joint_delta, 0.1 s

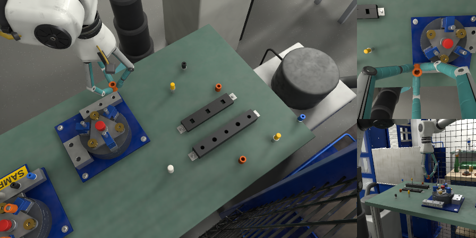R joints 65 101 -77 130 -94 78 -3, 269 -388 179, 0 1 -100, -84 -54 0, 14, tips 0 -12 199, 12 7 199, -12 7 198. Torso joints 483. Base. Camera 593 -598 742, -21 35 -91, 86 51 -1

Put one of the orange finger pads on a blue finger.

R511548488455522493398486t500510497i487493495m513493495 T502 B500500500
